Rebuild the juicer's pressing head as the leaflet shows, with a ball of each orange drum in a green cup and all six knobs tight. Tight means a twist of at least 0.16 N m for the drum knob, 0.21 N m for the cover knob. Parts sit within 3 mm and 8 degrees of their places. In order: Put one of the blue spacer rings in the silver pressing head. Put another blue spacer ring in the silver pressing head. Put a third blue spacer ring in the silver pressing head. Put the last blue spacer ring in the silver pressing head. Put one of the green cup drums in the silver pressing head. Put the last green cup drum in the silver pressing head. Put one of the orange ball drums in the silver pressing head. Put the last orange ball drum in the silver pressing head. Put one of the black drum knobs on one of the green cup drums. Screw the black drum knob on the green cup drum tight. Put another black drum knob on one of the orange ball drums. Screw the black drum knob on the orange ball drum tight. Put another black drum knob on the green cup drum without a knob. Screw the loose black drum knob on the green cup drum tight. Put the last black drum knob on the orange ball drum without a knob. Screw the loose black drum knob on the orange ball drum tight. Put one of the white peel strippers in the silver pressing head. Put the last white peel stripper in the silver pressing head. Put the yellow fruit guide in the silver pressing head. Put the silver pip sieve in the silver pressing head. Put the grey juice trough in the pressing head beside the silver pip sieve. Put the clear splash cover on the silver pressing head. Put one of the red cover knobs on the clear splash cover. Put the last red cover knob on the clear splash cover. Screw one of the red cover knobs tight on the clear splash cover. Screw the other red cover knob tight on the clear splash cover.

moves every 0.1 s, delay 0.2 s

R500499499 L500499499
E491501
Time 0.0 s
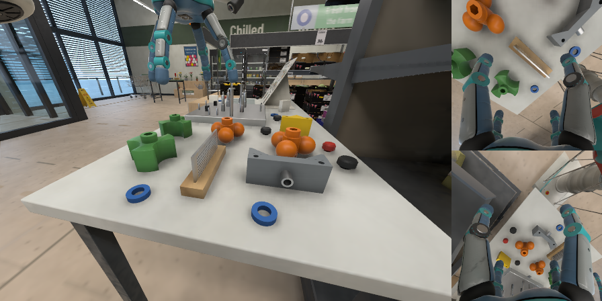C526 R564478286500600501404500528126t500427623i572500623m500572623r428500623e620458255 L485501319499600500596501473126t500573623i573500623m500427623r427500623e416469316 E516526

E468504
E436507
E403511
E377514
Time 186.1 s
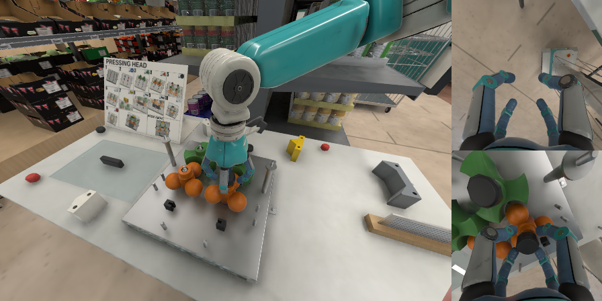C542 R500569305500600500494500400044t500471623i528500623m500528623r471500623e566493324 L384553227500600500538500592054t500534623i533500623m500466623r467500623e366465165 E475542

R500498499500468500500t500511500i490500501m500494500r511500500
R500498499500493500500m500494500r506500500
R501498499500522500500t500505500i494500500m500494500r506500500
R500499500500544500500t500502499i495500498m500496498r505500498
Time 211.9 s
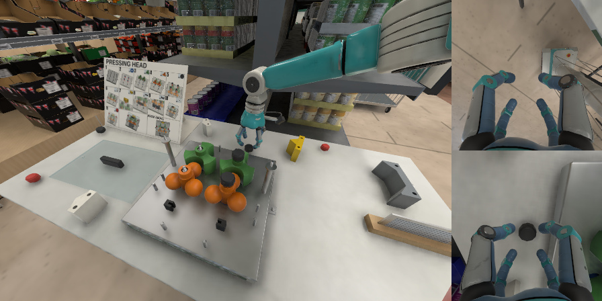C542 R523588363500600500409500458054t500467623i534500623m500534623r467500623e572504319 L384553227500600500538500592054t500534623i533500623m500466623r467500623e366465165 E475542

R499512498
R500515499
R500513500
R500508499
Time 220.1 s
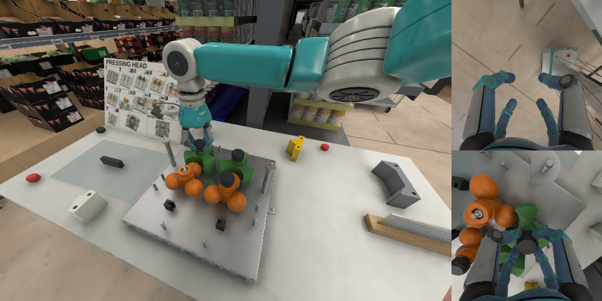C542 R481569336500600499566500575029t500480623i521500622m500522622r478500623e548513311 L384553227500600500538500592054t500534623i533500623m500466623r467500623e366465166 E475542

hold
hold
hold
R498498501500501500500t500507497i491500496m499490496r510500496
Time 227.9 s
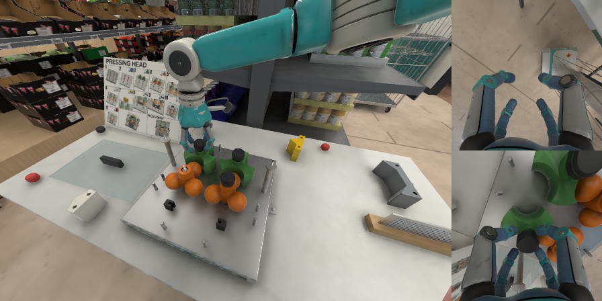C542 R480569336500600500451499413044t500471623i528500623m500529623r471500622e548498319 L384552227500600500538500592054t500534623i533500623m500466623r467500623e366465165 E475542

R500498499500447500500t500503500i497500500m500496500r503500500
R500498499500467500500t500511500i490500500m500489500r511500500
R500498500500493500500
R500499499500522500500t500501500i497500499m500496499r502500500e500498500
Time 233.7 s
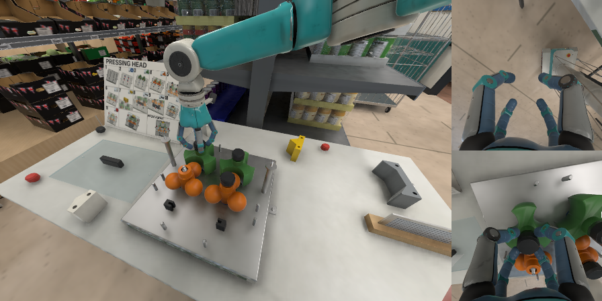C542 R480569336500600499531499405035t500477623i525500623m500525623r476500623e547495320 L384553227500600500538500592054t500534623i533500623m500466623r467500623e366465165 E475542

R500498500501554500500m500486494e501503499
R499498500500556500500t500505498i488500495m500489495r509500496
R499498500500557500500t500506497i487500494m500487494r510500495
R499498499500557500500t500505498i488500495m500489495r508500496
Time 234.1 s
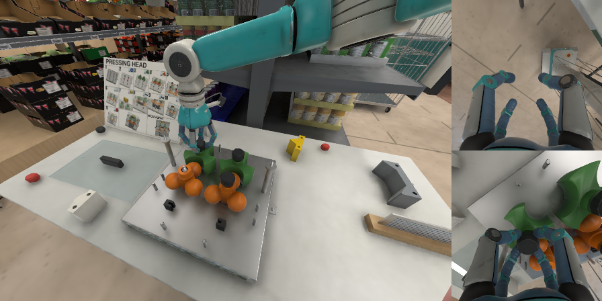C542 R480569336500600500480500402030t500479622i522500622m500522622r479500622e548496320 L384552227500600500538500592054t500534623i533500623m500466623r467500623e366465165 E475542

R499498499500556500500t500506497i486500494m500488495r510500496
R498497499500556500500t500508497i485500493m500486494r512500495
R498497499500556500500t500509496i484500493r513500494e500505498
R498498499500556500500m500486494
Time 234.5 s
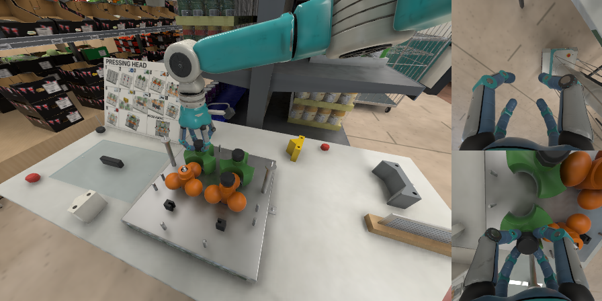C542 R481570336500600500414500448030t500479622i522500622m500522622r480500622e549500319 L384553227500600500538500592054t500534623i533500623m500466623r467500623e366465165 E475542

R498497499500557500500
R497497499500557500500
R497497500501556500500
R497497500501556500500
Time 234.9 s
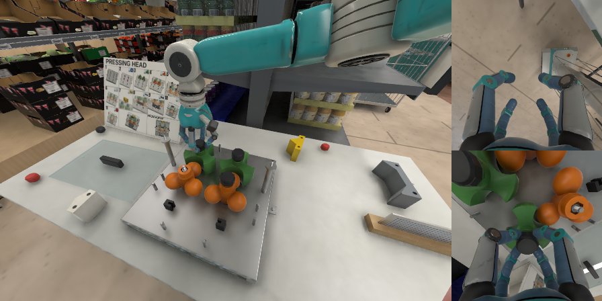C542 R481570336500600499404500528029t500479622i522500622m500522622r480500622e549502317 L384552227500600500538500592054t500534623i533500623m500466623r467500623e366465165 E475542

R497497500500556501500e499506496
R497497500500557501500
R497497500501557500500
R496497500501556500500
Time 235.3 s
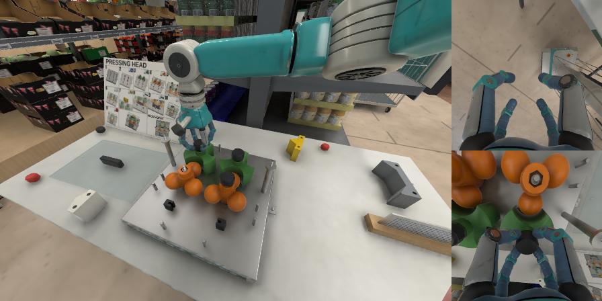C542 R481570336500600499456501590029t500479622i522500622m500521622r479500622e549506315 L384552227500600500538500592054t500534623i533500623m500466623r467500623e366465165 E475542

R496497501500556500500
R497497501500556501500
R497497501501556501500e498508494
R497497501501553500500
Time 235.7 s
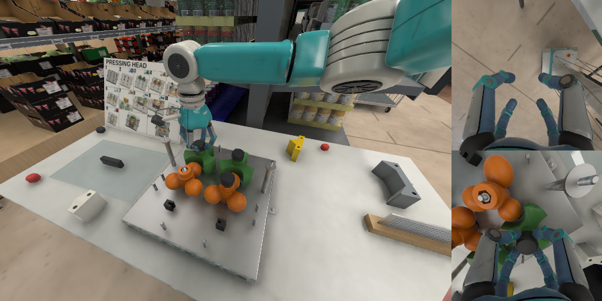C542 R481570336501600499537500593029t500479622i521500622m500522622r479500622e548511312 L384553227500600500538500592054t500534623i533500623m500466623r467500623e366465165 E475542

R497496501500534500500
hold
hold
hold
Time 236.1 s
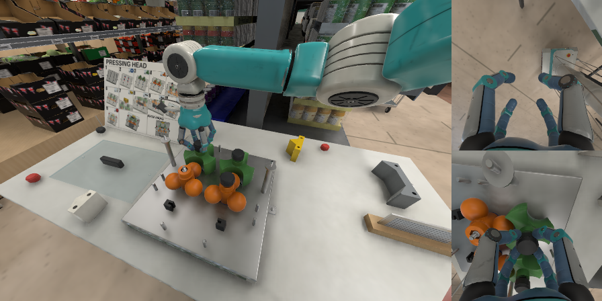C542 R481570335501600499588500548029t500479622i521500622m500522622r479500622e548514310 L384553227500600500538500592054t500534623i533500623m500466623r467500623e366465165 E475542

R497497501501500501500t500504498i493499497m499492497r507499497
R497497501501497501500t500501500i499500500m500499500r501500500
R497497501500477501500t500498500i501500500m500501500r499500500
R498497501500456501500t500497500i503500500m500502500r498500500
R500498501500445500500t500496500i504500500m500502499r498500499
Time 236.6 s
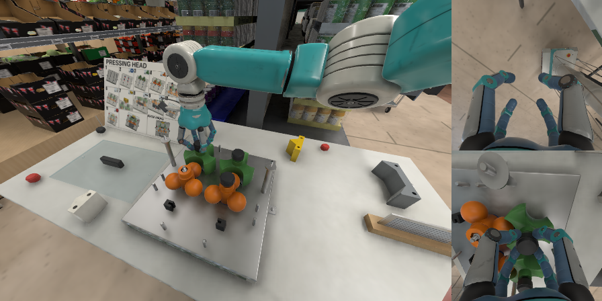C542 R481570336500600500588500547030t500479622i521500622m500523622r478500622e548514310 L384553227500600500538500592054t500534623i533500623m500466623r467500623e366465165 E475542

R500498500500442500500
R501498500500443500500e502488509
R501498500500443501500
R501499499500443500500
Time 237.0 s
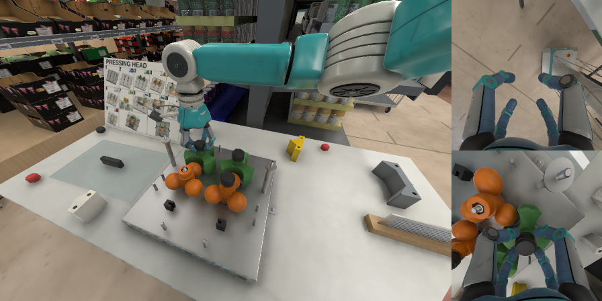C542 R480570336500600500535500594037t500475622i524500622m500525622r473500622e548511312 L384553227500600500538500592054t500534623i533500623m500466623r467500623e366465165 E475542

R500498499500444500500
R501498499500444500500r501500500
R501498500500443501500
R501499500500443500500e500489506
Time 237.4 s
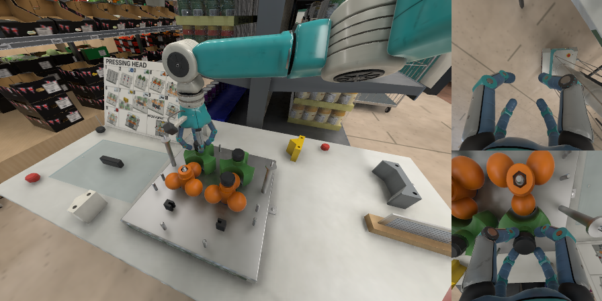C542 R480570336500600500454500589038t500474622i525500622m500526622r474500622e549506315 L384553227500600500538500592054t500534623i533500623m500466623r467500623e366465165 E475542

R500499500500443500500
R500498500500444500500
R500498499500444501500
R501498499500443500500
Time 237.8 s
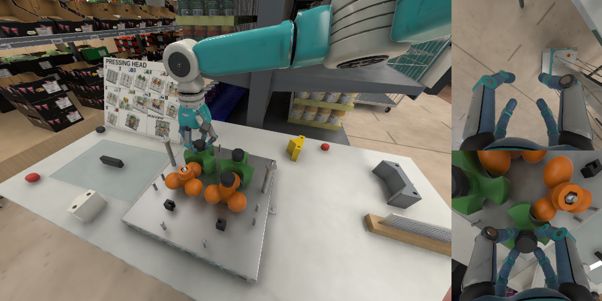C542 R480570336500600500403500525038t500474622i525500622m500526622r474500622e549502318 L384552227500600500538500592054t500534623i533500623m500466623r467500623e366465165 E475542

R500498499500443500500t500501500
R500498500500444500500
R501498500500444500500t500499500i501500500r499500500e498489504
R501499500500444501500m500501501r499500501
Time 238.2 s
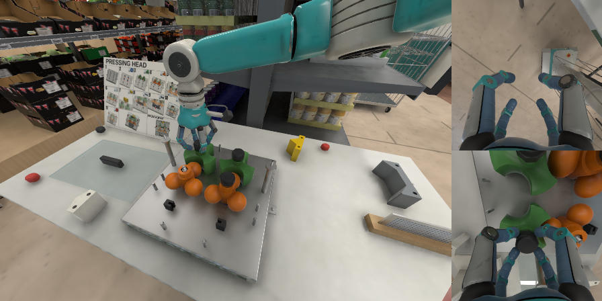C542 R480570336500600500416500446038t500475622i526500622m500526622r474500622e548499319 L384552227500600500538500592054t500534623i533500623m500466623r467500623e366465165 E475542

R501498500500443501500
R501499499500443500500i501500500
R500498499500447500500t500502501i498500501m500497501r502500501
R500498499500467500500t500507501i493500501m500493500r507500500
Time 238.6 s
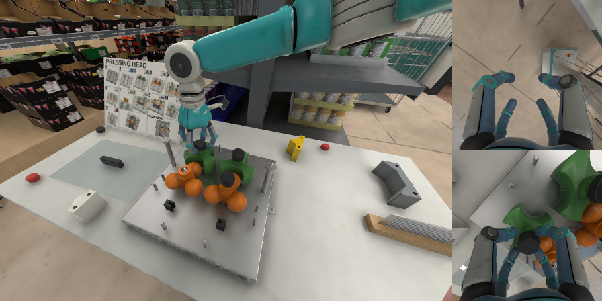C542 R480570336500600500483500401040t500474622i526500622m500527623r473500622e548496320 L384553227500600500538500592054t500534623i533500623m500466623r467500623e366465165 E475542

R500498499500493500500t500502500i495500499m500495499r505500499
R500498499500522500500t500505497i489500495m500488495r511500495
R500498500500544500500t500508495i484500492m500483492r515500493
R500498500500554500500m500483492
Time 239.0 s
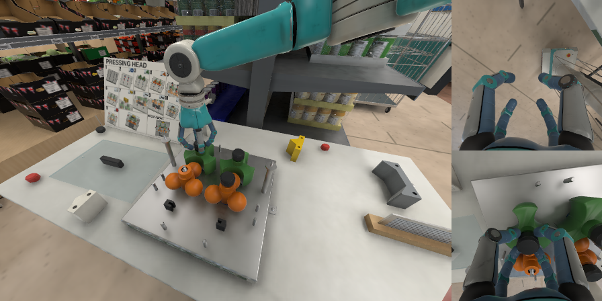C542 R480570336500600500531500405034t500478623i524500623m500525624r477500623e547495320 L384553227500600500538500592054t500534623i533500623m500466623r467500623e366465165 E475542

R500497499500557500500t500505498i487500494m500486494r511500495e501503499
R499497499500557500500t500503499i490500496m500489496r507500497
R499497499500556500500
R499497499500556500500i488500496r508500497
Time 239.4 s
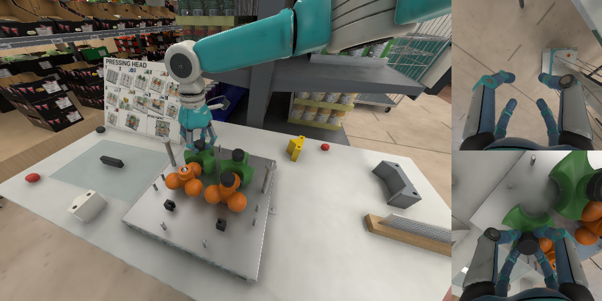C542 R480570336500600500460499408031t500479621i523500622m500523622r479500622e548497320 L384553227500600500538500592054t500534623i533500623m500466623r467500623e366465165 E475542

R499497499500557499500t500505498i486500494m500487495r510500496
R498497499500557499500t500507497i484500493m500486494r512500495
R498497499500556500500i483500493m501485493r513500494
R498497499501556500500e500505498
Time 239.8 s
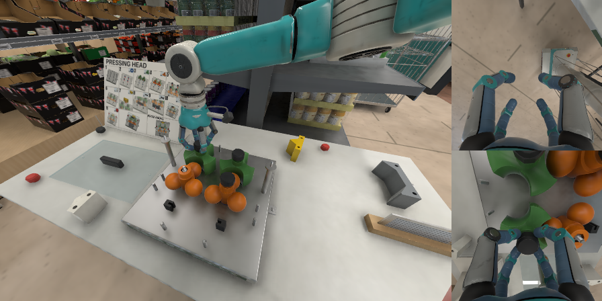C542 R481570336500600500405500468031t500478621i524500622m500523622r479500622e548500318 L384553227500600500538500592054t500534623i533500623m500466623r467500623e366465165 E475542

R497497499501556500500m501486494
R497497499500556500500t500508497m501486494
R497497499500556501500m501487494
R497497500500557501500
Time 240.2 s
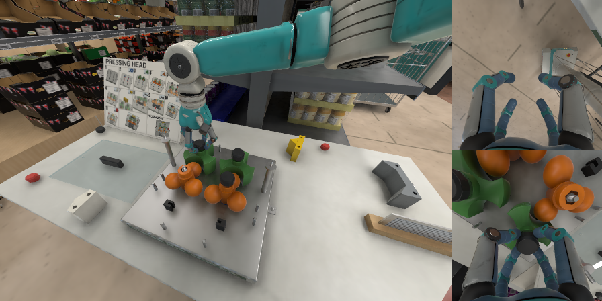C542 R481570336501600500412501548031t500478622i524500622m500522622r479500622e549503317 L384552227500600500538500592054t500534623i533500623m500466623r467500623e366465165 E475542

R497497500501557500500
R496496500501556500500e497506495
R496496500500556500500e498506495
R496497501500556501500i486499494m501486494r514499494e498508494
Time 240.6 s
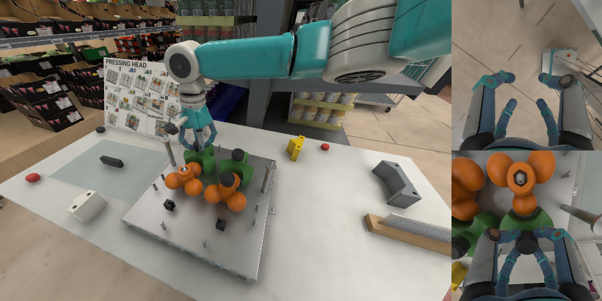C542 R481570336501600500476501597031t500478622i523500622m500522622r479500622e549508315 L384552227500600500538500592054t500534623i533500623m500466623r467500623e366465165 E475542

R497496501501556501500
R497496501501556500500i486499494m501486494r515499494
R497496501500553500500i486499494m501486494r515499493
R497496501501534500500
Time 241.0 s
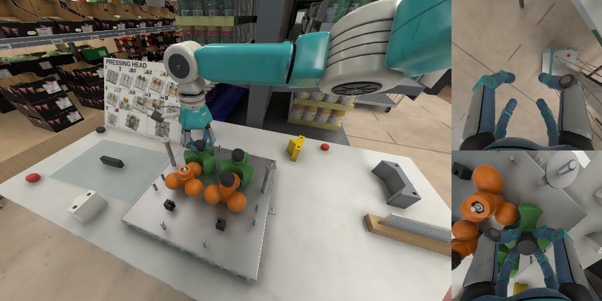C542 R481570336500600499555500584031t500478622i522500622m500523622r478500622e548511312 L384553227500600500538500592054t500534623i533500623m500466623r467500623e366465165 E475542

R498497500501513500500i489499495m501485493r517499492
Rt500506497i490499495r517499492
R498497499500500501500i490499495r517499492
Rt500505498i492499497m500489496r513499495
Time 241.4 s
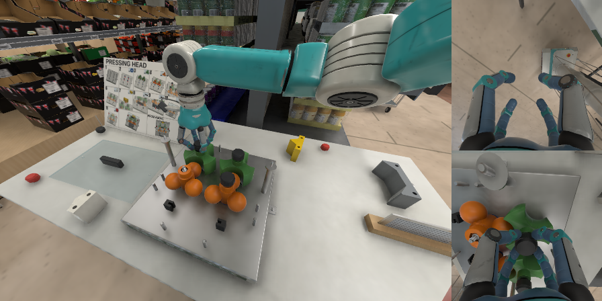C542 R481570336501600500589500546029t500480621i520500621m500522622r477500622e547514309 L384553227500600500538500592054t500534623i533500623m500466623r467500623e366465165 E475542

Rt500502500i497500499m500496499r505500499
R498497499500498500500t500499500i501500500m500501500r499500500
R498497499500480500500t500498500i502500500m500502500r498500500
R499498499500459501500t500496500i503500500m500503500r497500500e502490508
R500498500501449501500t500497500m500501499
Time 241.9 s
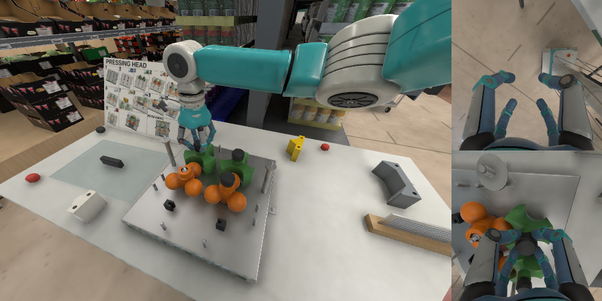C542 R480570336500600500588500547031t500479622i520500622m500524623r476500623e547514310 L384553227500600500538500592054t500534623i533500623m500466623r467500623e366465165 E475542

R501498501501448500500i502500500r499500499
R501499500500448500500
R501498499500448500500t500499500i503500500
R501498499500448500500
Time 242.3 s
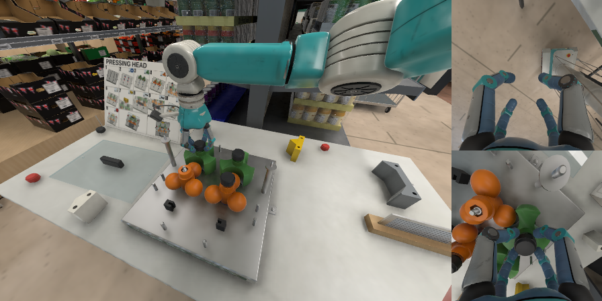C542 R480570336500600500540500592037t500476622i523500622m500526622r473500623e548510313 L384553227500600500538500592054t500534623i533500623m500466623r467500623e366465165 E475542

R500498500500447500500
R501499500500447500500
R501499499500448500500e501490506
R501498499500448500500
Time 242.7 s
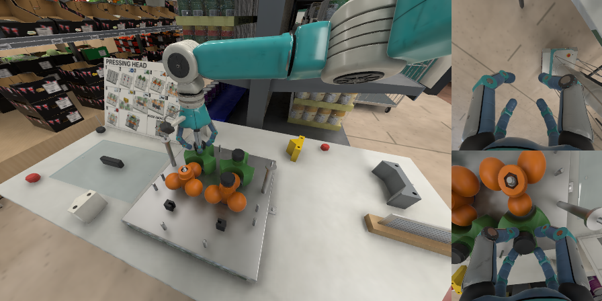C542 R480570336500600500465500594038t500475622i526500622m500526622r473500622e549507315 L384553227500600500538500592054t500534623i533500623m500466623r467500623e366465165 E475542

R500498500500448500500
R500498500500448500500t500501500
R501498499500448500500t500500501m500501500
R501498499500448500500
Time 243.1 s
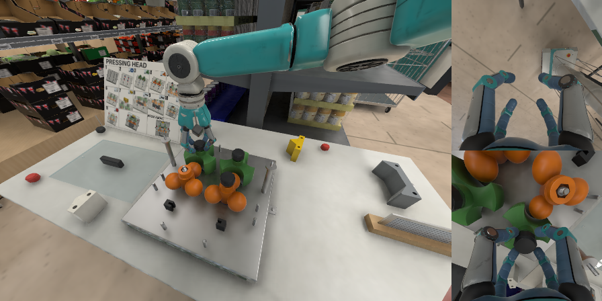C542 R480570336500600500410500543039t500474622i526500622m500526622r473500622e549503317 L384553227500600500538500592054t500534623i533500623m500466623r467500623e366465165 E475542

R500498500500451500500t500497501i499500501m500498501r502500501
R500498500499470500500i492500501m500491501r510500501
R500498499500493500500t500504499i496500499m500495499r505500499
R500498499500522500500t500513496i487500494m500487494r512500494e500500500
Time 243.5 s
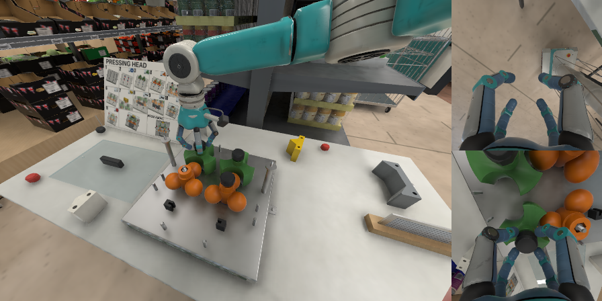C542 R480570336500600500405500470040t500473623i526500622m500527622r473500622e548500318 L384553227500600500538500592054t500534623i533500623m500466623r467500623e366465165 E475542

R500498500500544500500t500519493i479500489m500482490r518500490
R500498500500555500500t500513494i482500491m500485492r515500492
R499497500500557500500t500513494i480500490m500483491r516500492
R499497499500557500500t500514493i479500489m500482490r517500491
